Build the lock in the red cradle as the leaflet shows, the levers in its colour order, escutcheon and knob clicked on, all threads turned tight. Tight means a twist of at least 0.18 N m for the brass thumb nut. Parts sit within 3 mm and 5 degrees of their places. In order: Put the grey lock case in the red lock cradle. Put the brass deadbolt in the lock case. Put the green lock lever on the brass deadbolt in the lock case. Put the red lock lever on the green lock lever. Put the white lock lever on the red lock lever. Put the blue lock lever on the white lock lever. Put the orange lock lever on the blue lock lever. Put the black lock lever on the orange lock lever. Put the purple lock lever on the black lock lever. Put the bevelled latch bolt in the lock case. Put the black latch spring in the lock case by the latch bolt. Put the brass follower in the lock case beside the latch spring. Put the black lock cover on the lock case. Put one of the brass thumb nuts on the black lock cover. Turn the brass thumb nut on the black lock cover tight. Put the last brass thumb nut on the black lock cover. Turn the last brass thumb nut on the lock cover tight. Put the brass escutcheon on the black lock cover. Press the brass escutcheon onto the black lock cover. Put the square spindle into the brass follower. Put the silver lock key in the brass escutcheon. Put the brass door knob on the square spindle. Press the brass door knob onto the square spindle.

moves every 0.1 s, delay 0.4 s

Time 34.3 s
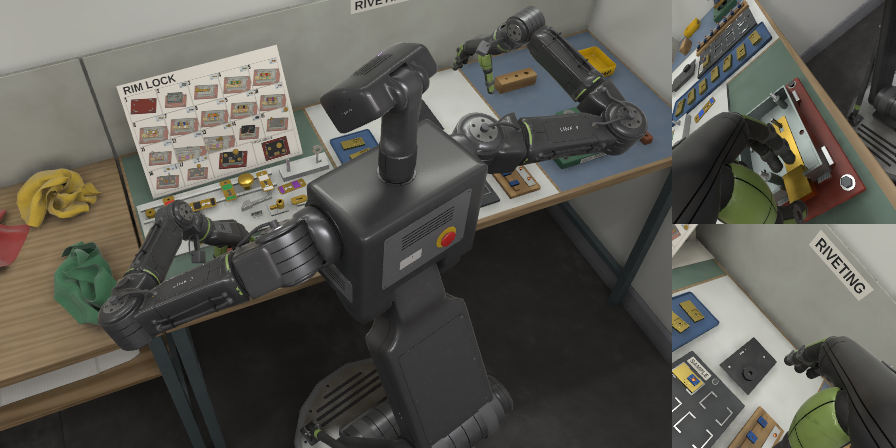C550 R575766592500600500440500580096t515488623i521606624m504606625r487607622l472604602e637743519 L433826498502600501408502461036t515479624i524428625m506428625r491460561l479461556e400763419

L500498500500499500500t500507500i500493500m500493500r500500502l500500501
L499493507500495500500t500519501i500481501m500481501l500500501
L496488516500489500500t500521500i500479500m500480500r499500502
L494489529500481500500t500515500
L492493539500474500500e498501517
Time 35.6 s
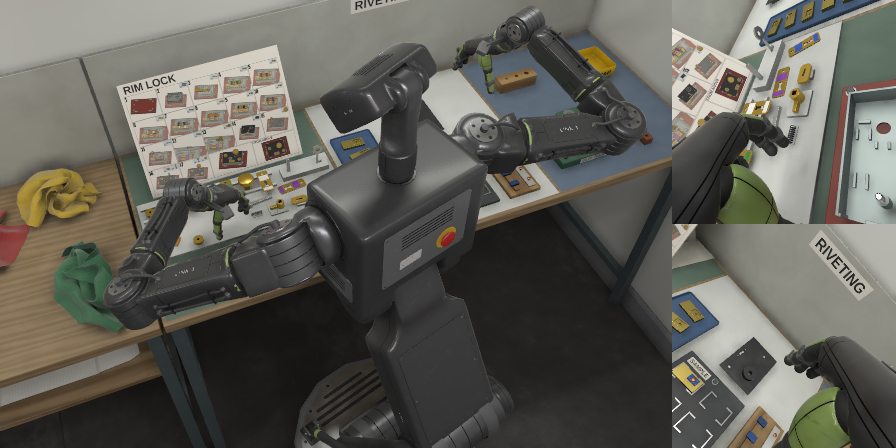C550 R575766592500600500440500580096t515488623i521606624m504606625r487607622l472604602e637743519 L426821529501600501459501409080t515501624i524406625m506406625r490460566l479461559e400766434

L490501543501469501500
L491503542500471501500
L493507533500478501500
L495510520500486501500
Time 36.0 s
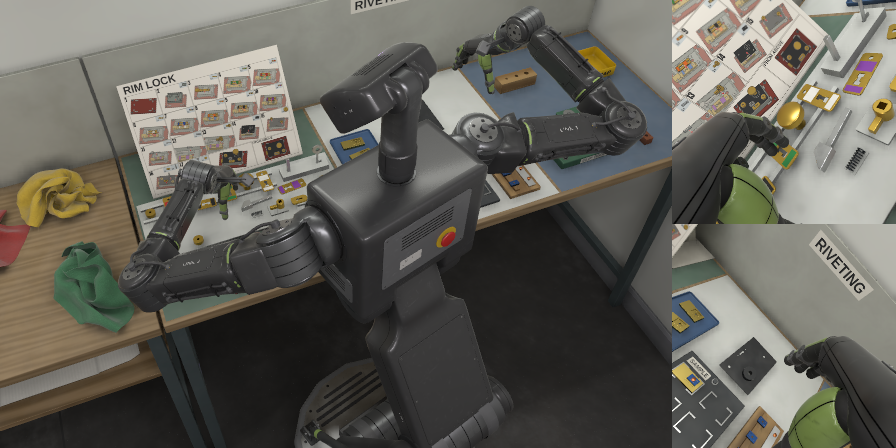C550 R575766592500600500440500580096t515488623i521606624m504606625r487607622l472604602e637743519 L423821545502600501498501400080t515501624i524406625m506406625r490460566l479461559e403770444

L497507508500493501500
hold
L499500498501500500500
hold
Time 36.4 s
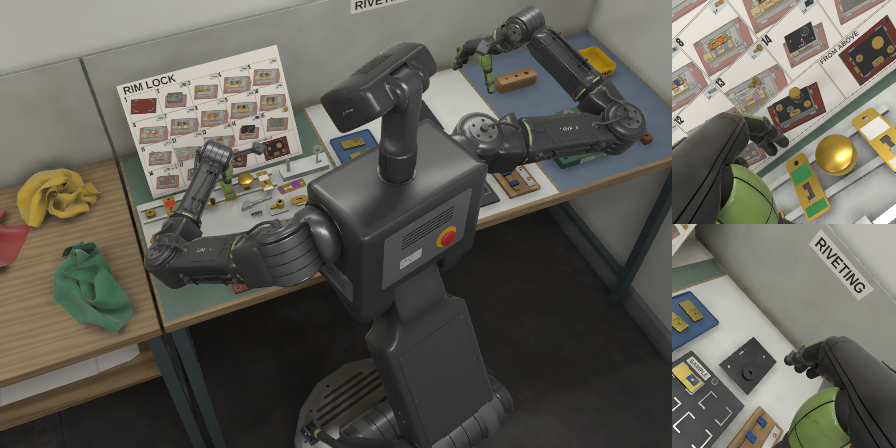C550 R575766592500600500440500580096t515488623i521606624m504606625r487607622l472604602e637743519 L419823561501600502535501406080t515501624i524406625m506406625r490460566l479461559e410775461

hold
L501504499
L501509498499500501500
L501511497
